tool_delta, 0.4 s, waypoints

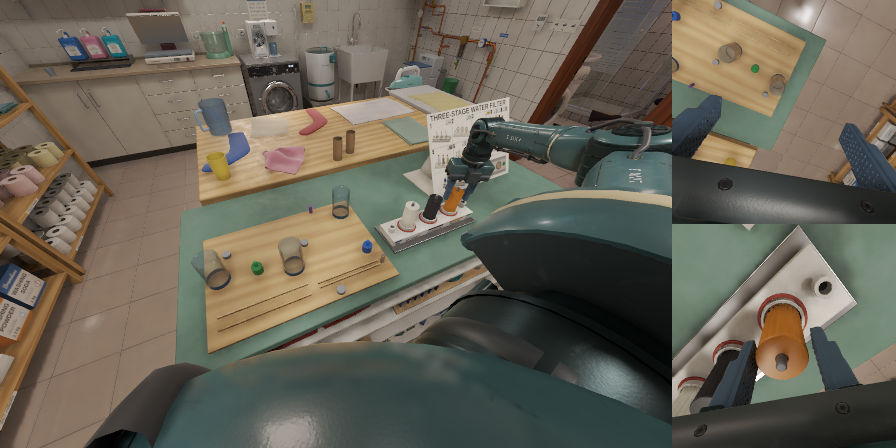R 382 457 570, 0 100 0, 100 0 -9, 48. L -242 -6 222, 0 100 0, -82 0 -57, 110. Base. Head -34 46. Camera 563, 0 72 70, 100 0 0

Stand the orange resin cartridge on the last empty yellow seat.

R493493472500500495500 L500500500 B500500500 E501499
